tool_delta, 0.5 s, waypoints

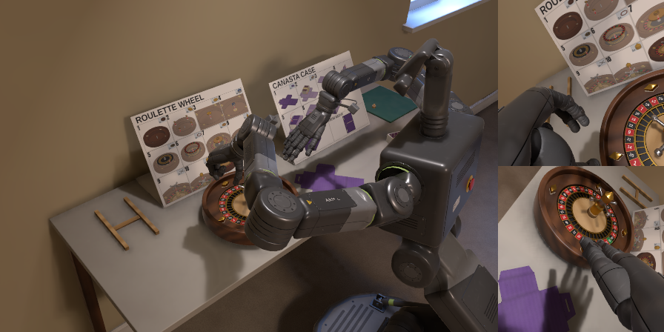R 221 912 1299, 15 98 9, -85 17 -50, 31, tips 56 104 75, 27 146 95, 4 153 102, -17 144 98, -40 123 85. L -54 844 1069, 0 100 0, 85 0 -53, 41, tips 15 -19 124, 24 -74 125, 7 -75 125, -10 -40 66, -21 -39 59. Base. Camera 1824, 0 60 80, 100 -1 0

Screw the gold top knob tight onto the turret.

done
